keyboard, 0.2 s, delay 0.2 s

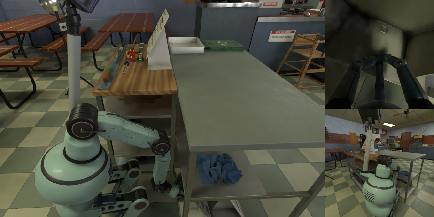R 139 1194 715, 71 69 17, 2 21 -98, 0, tips 0 -7 146, 6 4 147, -7 4 147. Base. Camera 1332, 0 56 83, 100 0 0

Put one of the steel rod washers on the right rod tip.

> d14 f2 w5 k11 q10 l2
